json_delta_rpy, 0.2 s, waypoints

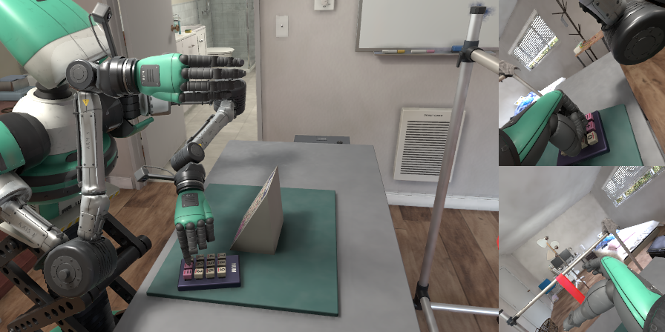R 500 8 439, 55 83 -13, 84 -53 15, 96, tips 15 -12 123, 21 106 124, 4 106 125, -13 107 122, -28 104 102. L 437 -63 59, 15 -24 -96, -54 79 -29, 0, tips 21 -44 80, 17 -48 125, 6 -43 74, -10 -40 66, -22 -39 59. Camera 837 -591 575, -39 81 -43, 91 42 -4

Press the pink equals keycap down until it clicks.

{"right": {"position": {"x": -1.6, "y": 0.3, "z": 0.7}, "rotation": {"roll": 0.0, "pitch": -0.1, "yaw": 0.0}}, "left": {"position": {"x": 5.4, "y": -11.2, "z": 1.7}, "rotation": {"roll": 0.0, "pitch": 0.0, "yaw": 0.1}, "thumb": {"thumb_x": -0.2, "thumb_y": -0.5, "thumb_z": 0.3}, "index": {"index_x": -0.1, "index_y": 0.3, "index_z": 0.3}, "middle": {"middle_x": -0.1, "middle_y": -0.1, "middle_z": 0.0}, "ring": {"ring_x": -0.1, "ring_y": 0.3, "ring_z": 0.2}, "little": {"little_x": 0.3, "little_y": 0.2, "little_z": 0.7}}}
